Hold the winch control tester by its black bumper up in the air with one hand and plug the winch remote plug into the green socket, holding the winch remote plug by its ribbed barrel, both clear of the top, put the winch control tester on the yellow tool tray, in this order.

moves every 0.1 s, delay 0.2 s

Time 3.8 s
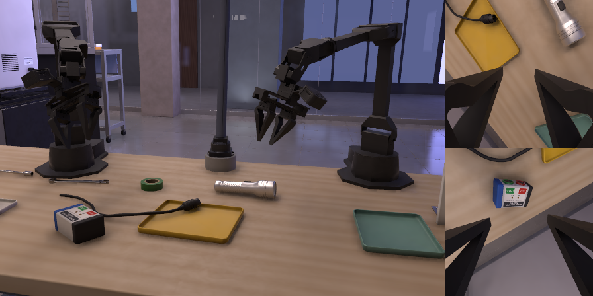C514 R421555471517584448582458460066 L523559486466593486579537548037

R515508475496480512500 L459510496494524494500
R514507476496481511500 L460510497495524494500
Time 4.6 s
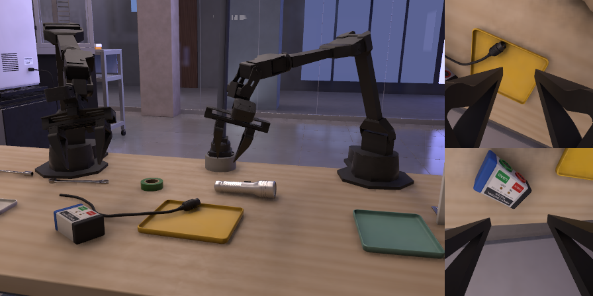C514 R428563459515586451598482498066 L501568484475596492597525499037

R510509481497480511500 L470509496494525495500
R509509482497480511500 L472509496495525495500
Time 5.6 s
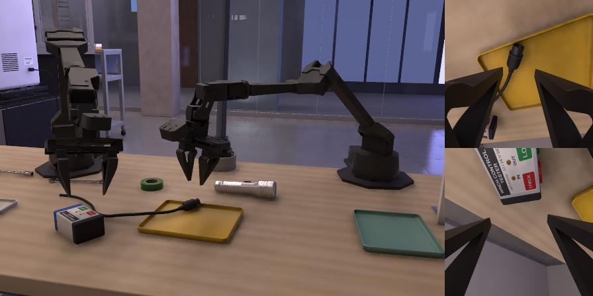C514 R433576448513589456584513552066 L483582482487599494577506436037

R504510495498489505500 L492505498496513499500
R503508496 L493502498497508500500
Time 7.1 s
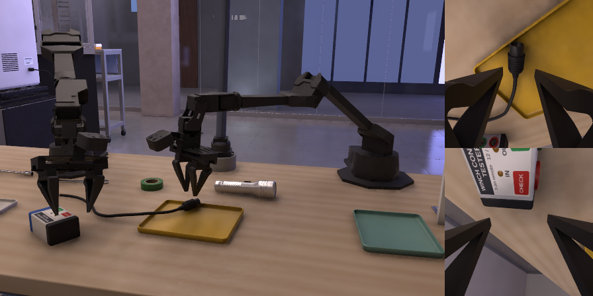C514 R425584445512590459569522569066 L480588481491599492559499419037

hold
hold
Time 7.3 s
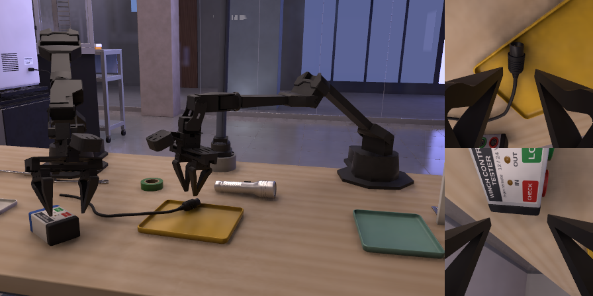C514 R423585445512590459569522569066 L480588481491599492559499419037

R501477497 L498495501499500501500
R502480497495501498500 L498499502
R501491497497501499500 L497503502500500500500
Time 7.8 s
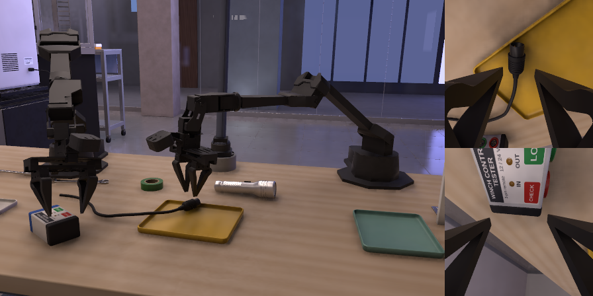C514 R422585445512590459570522568066 L480589482491599492559499419037

R496503493 L494505501
R495500491500502499500 L494505501
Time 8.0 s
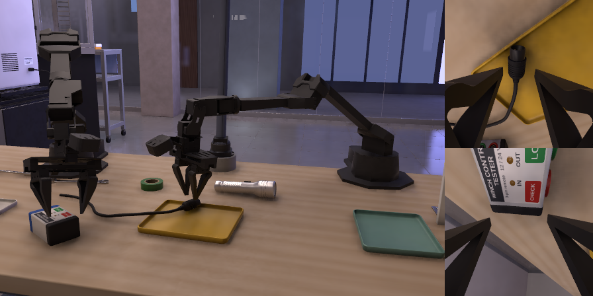C514 R422585444512590458570522568066 L480591482493599492559498419037

R495497490501503498500 L495506500
R497497490503504495500 L496505500
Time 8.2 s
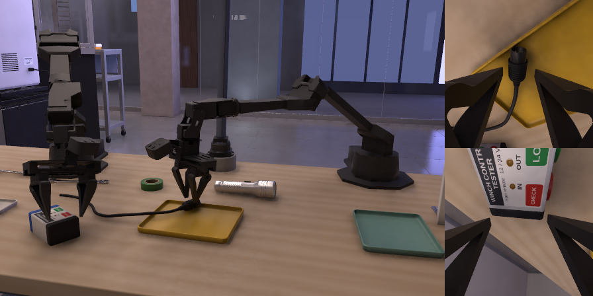C514 R422587444512590459570522568066 L480593482493599493559498419037

R497499492505503493500 L497505500
R497500492507502491500 L498504500
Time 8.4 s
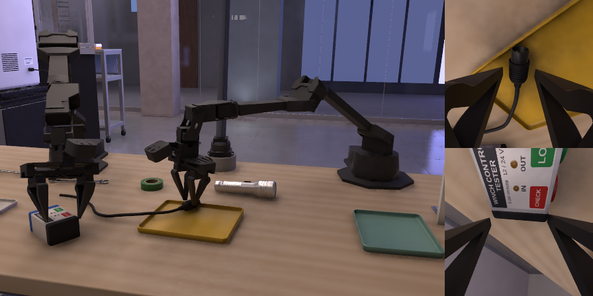C514 R421587443512591460571520567066 L479595482492599492559499419037

R498501493507501490500 L498501500
R498499494505501492500 L498499500
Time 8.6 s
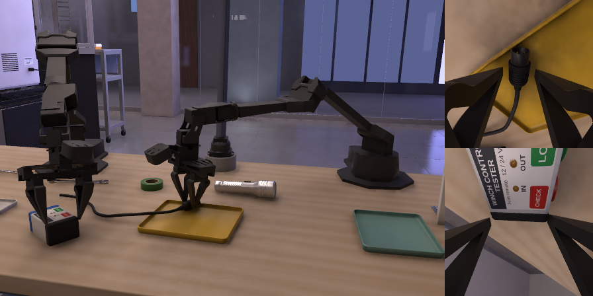C514 R421588443514591462572517567066 L479596482492599492559499419037

hold
L498497500499500501463
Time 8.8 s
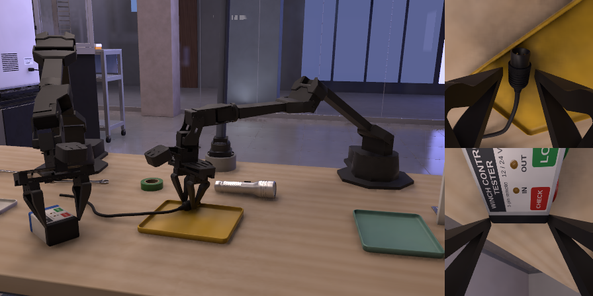C514 R421589443518592466573510567066 L479597482492599492559499419037

hold
hold
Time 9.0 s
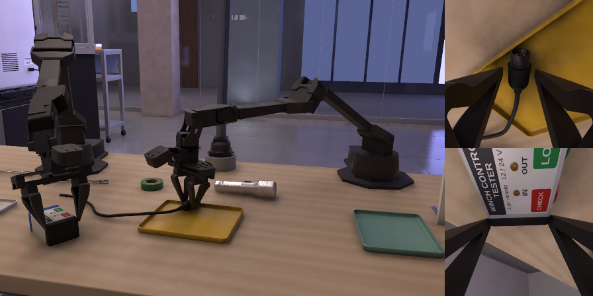C514 R420590443522593469574505567066 L479597482492599492559498419035

hold
hold
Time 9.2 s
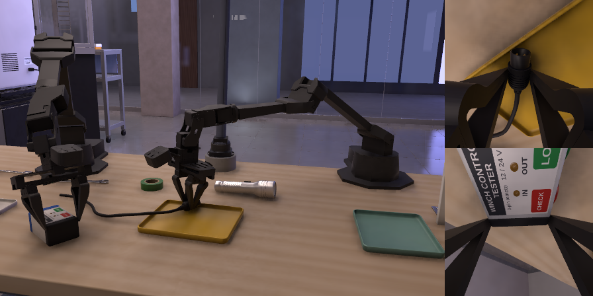C514 R420590443522593469574505567066 L479597482492599492559498419023

hold
R499501496500501499500
R498508498501501498500
R498512498502500498500
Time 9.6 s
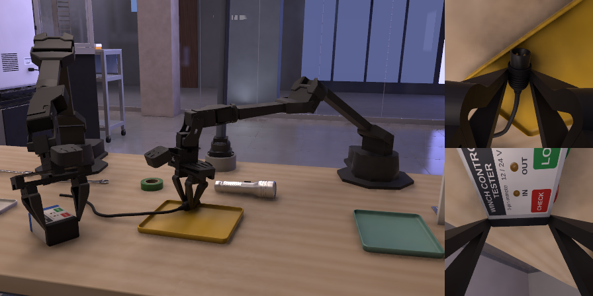C514 R420590443522593469574505567066 L479597482492599492559498419022

R499510498501500498460
R499507498500500498460
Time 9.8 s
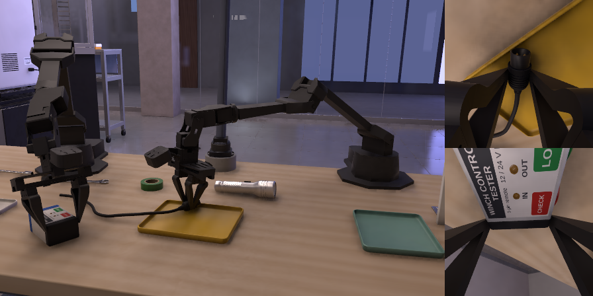C514 R420591443522593470574504567066 L479597482492599492559498419022

R499503497500500499490
R499503498500501499490
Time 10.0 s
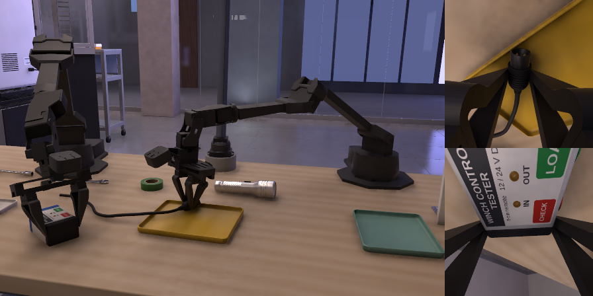C514 R420593443523593472574502567065 L479597482492599492559498419022

R499500498500501499490 L498491500500500502500
R501481497498501498500 L497472499499500505500
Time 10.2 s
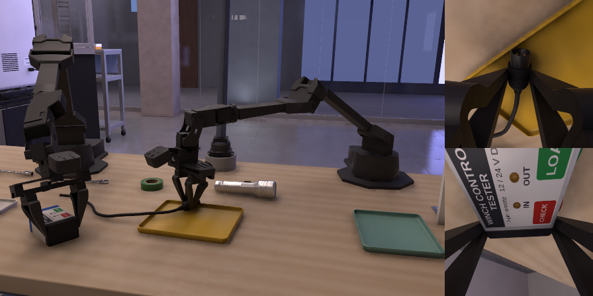C514 R420593442524593471574502567065 L479597482492599492559498419022

R502460497498502495500 L497449497498501509500
R504447499500505490500 L497432497496503515500
R507436501501507484500 L497417497494506522500
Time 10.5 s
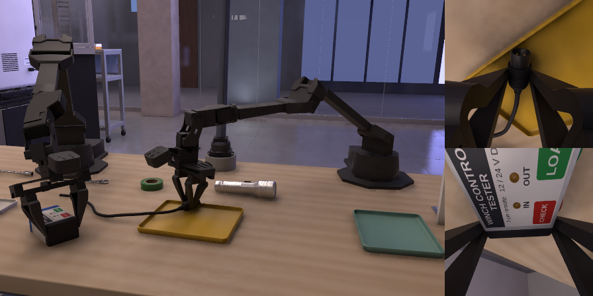C514 R420593442524593471574502567065 L479597482492599492559498419022

R509432504501509480500 L496410498493507527500
R510435509502510478500 L496410499492508528500
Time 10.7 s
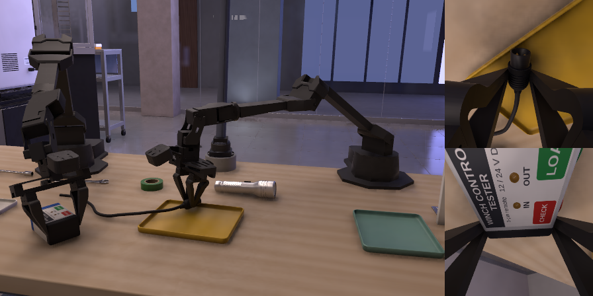C514 R420592444526593475575497566065 L479595482490599493558500419022

R512438514503511477500 L496411501493507528500
R513442518504511477500 L497411503493507528500
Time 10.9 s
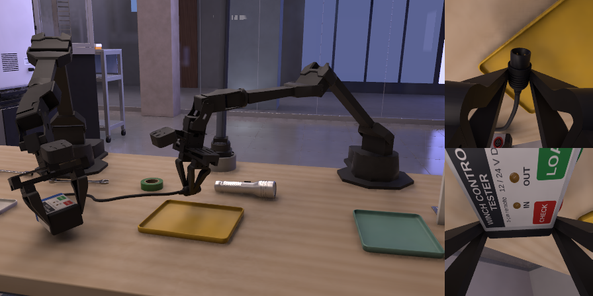C514 R421588445531592477576490564065 L479588482482598492556503417022

R516445522505511476500 L498410503493507529500
R518447524505510477500 L498409504493507529500
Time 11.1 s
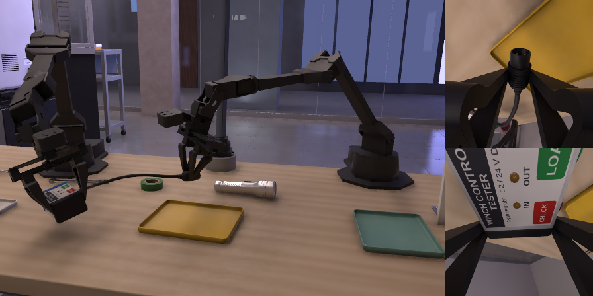C514 R423581447542588478578477558065 L478576482467594490550509414022

R520448525505510477500 L499409504492507529500
R521449526505510477500 L499410506493507528500
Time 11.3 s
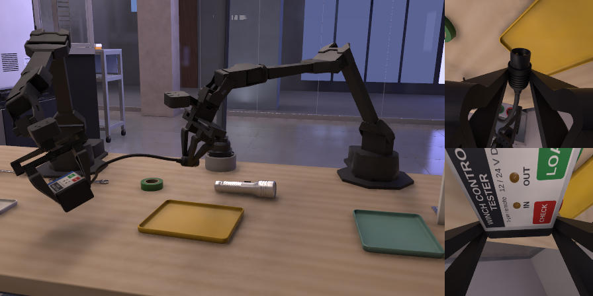C514 R426576450551584480578465552065 L477567483455589490545513412022

R523451526505511476500 L499411507493507528500
R524452527505511476500 L499413507493507528500
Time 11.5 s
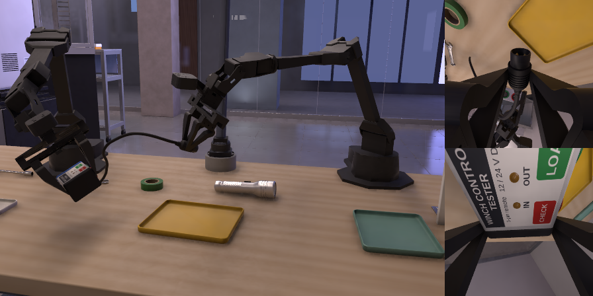C514 R429571454559579482576454546065 L477558484443582490539516409022

R525454527505511477500 L500415507493507528500
R525456528505510477500 L501417508494507528500
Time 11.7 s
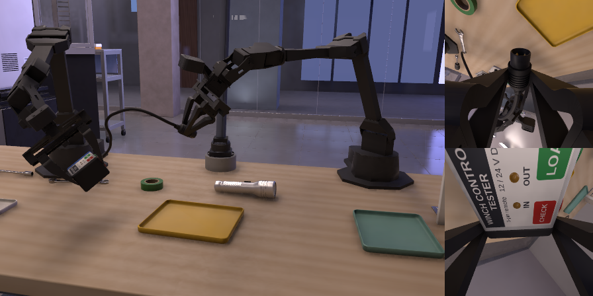C514 R432567458566572482573443539065 L476549484433574491533518407022

R526458528504510477500 L501421508494506528500
R526460529505510477500 L500424509494506528500
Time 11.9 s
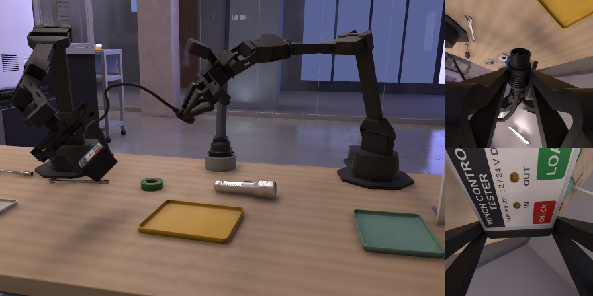C514 R436563462573565481567433532065 L475540485424565493526519405022

R527461528505510477500 L499429510494506528500
R527462527505510477500 L498436511495507527500
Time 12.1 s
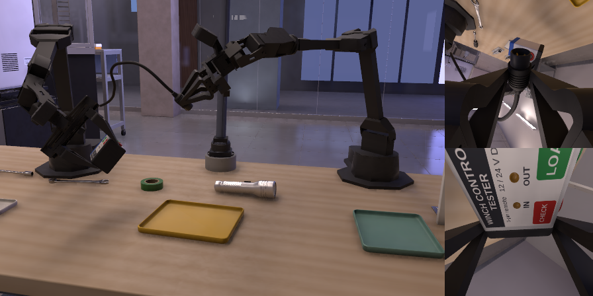C514 R439560466579558480561425525065 L474532486417555495519520404022

R526463525505510477500 L495451509496507525500
R525464523506510477500 L492465507498507523500
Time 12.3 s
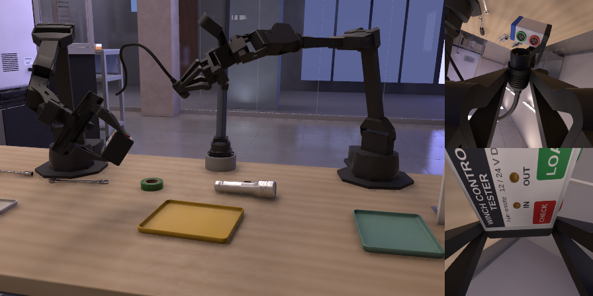C514 R442558469583552479555419520065 L473526487412547496514520403022

R525465521506510476500 L491472508498507523500
R524465518506510476500 L491479509499507523500
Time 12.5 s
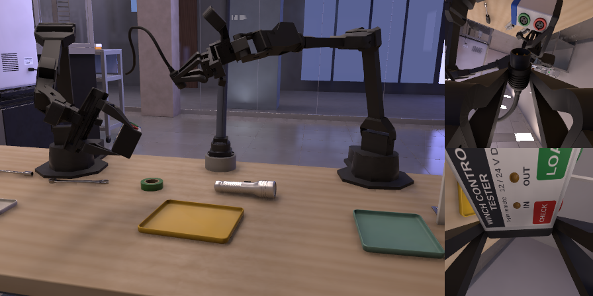C514 R448554474588541476545411512065 L471519489406533501506518402022

R524465515506511476500 L489488510499508523500
R522466512507510477500 L488493512499509523500
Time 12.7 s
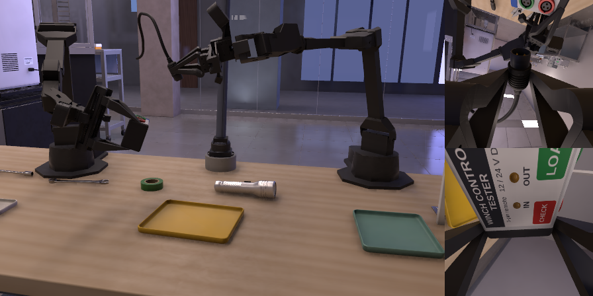C514 R451552477591532473535406505065 L470515490402522505499516401022

R521473509508509479500 L487499511499508522500
R519479505508508481500 L487503511500507520500
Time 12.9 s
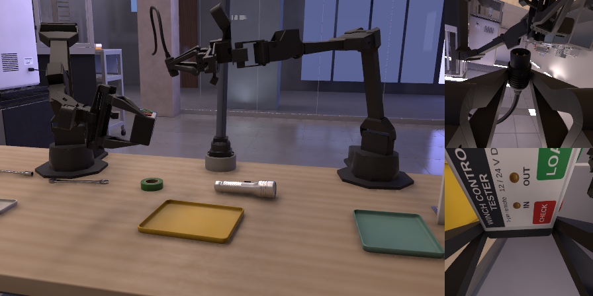C514 R455549479592523469524403499065 L468513492401510509493514401022

R518478500505507485500 L488508510500505514500
R516478496503505489500 L489510508501503509500
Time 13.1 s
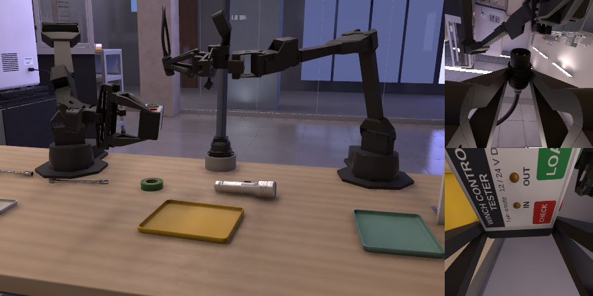C514 R459547480593515466513401493065 L466513493401499514486511401022

R512483496 L492507506
hold
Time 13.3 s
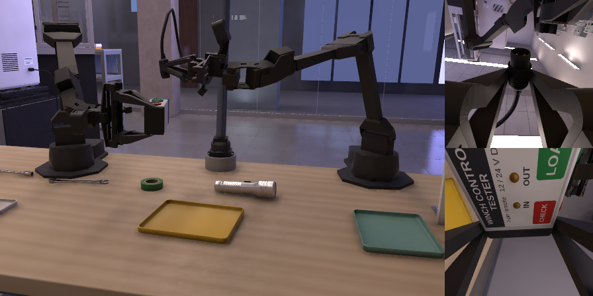C514 R462544481592508463504401490065 L464515495402490517483508402022

L499498503501501502500
hold
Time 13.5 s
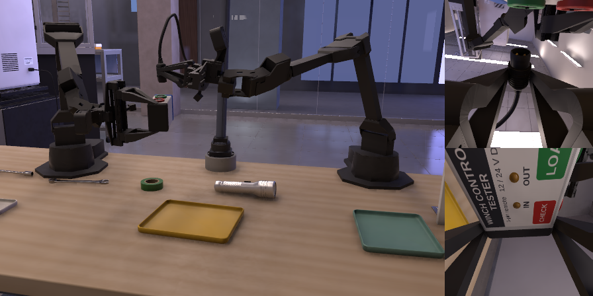C514 R463543480592506461502401488065 L462517495402488517482508402022

L501494503
hold
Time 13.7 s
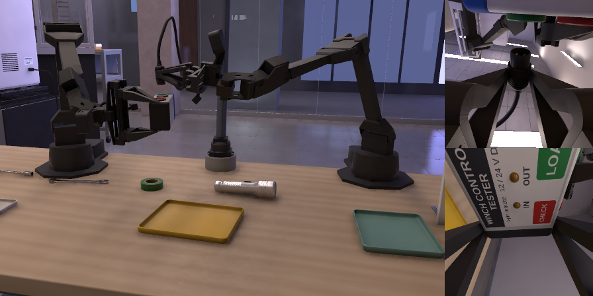C514 R464543480592506461501401488065 L462519496402487517481509402022

hold
hold
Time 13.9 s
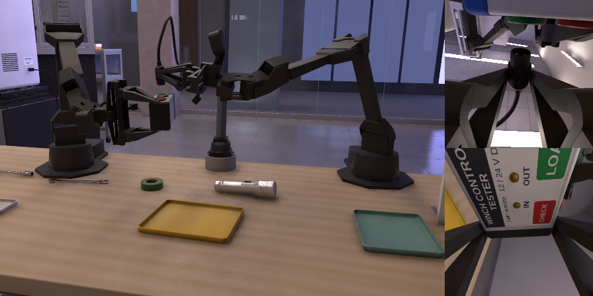C514 R464543480592506461501401488065 L461519496402487518481509402022

hold
hold
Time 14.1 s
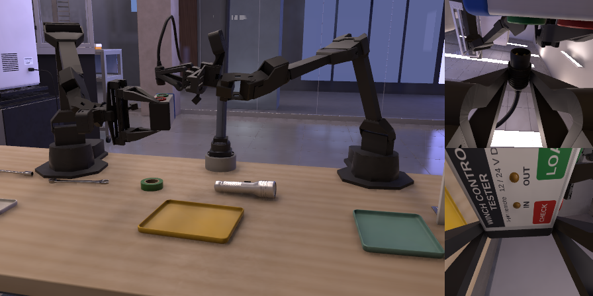C514 R464543480592506461501401488065 L461519496402487518481509402022

hold
hold
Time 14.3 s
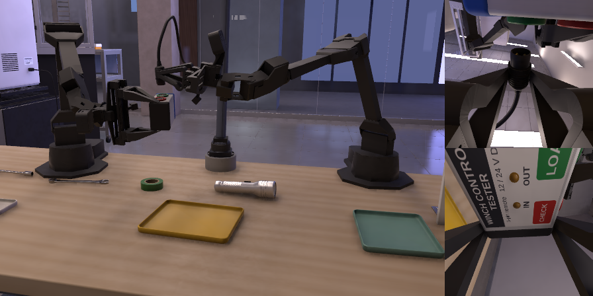C514 R464543480592506461501401488065 L461519496402487518481509402022

hold
hold
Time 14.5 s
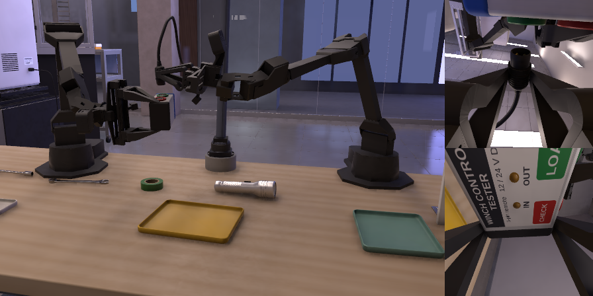C514 R464543480592506461501401488065 L461519496402487518481509402022

hold
hold
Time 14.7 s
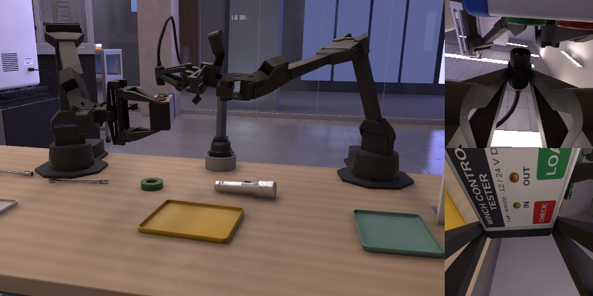C514 R464543480592506461501401488065 L461519496402487518481509402022

hold
hold
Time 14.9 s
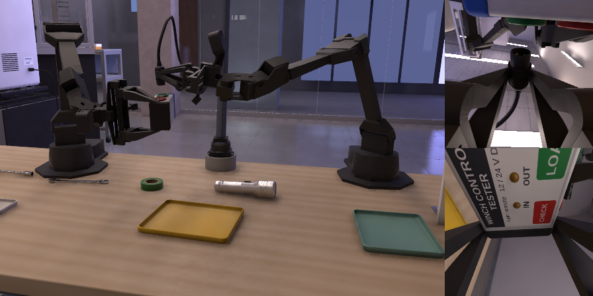C514 R464543480592506461501401488065 L461519496402487518481509402022

L502497502500500503500
L503501501501499504500
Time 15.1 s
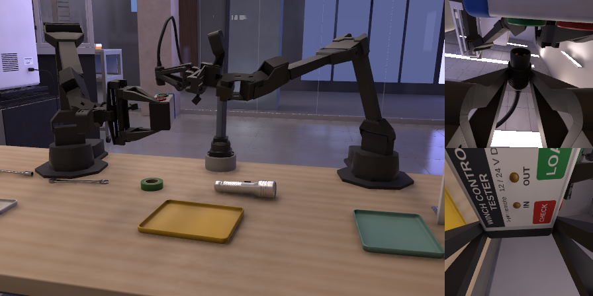C514 R464543480592506461501401488065 L461519496402487518481509402022

L504504500501498505500
L504505500502497505500
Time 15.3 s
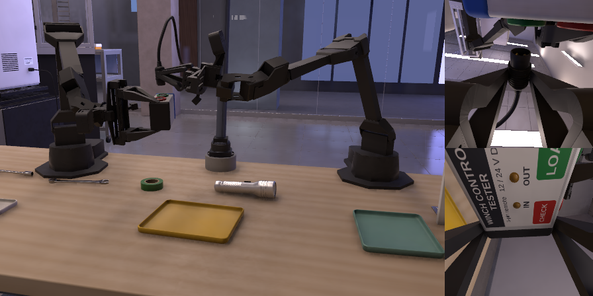C514 R464543480592506461501401488065 L462519496402486518481508402022

L503504500
L502502502
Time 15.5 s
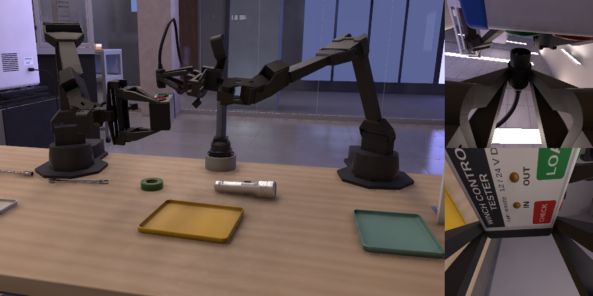C514 R464543480592505461501401488065 L462521495403485516483508402022

hold
R501490497 L501497502501501502500
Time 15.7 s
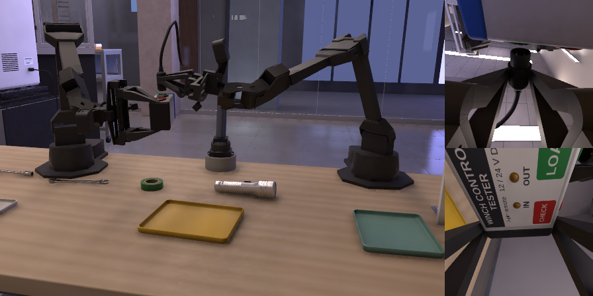C514 R464543480592505461501401488065 L462522495403483515484509402022

L501495502
hold
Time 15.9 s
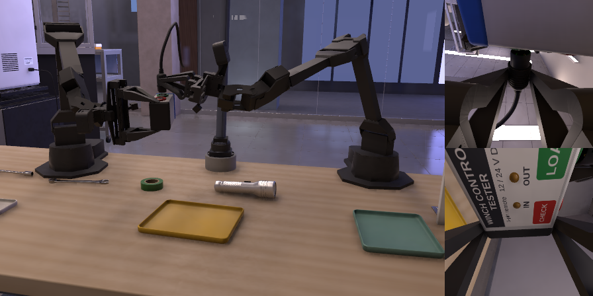C514 R464543480592505461501401488065 L463523495403483514484509402022

hold
hold
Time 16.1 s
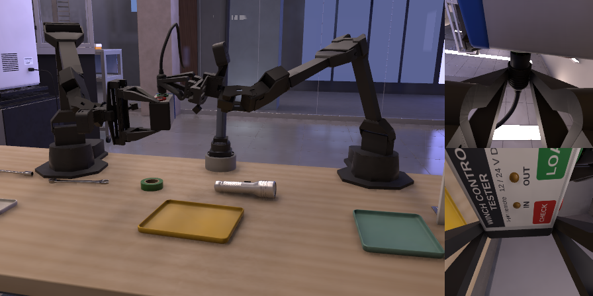C514 R464543480592505461501401488065 L462523495403483515484509402022

hold
L501495502
L501496503
L501498503
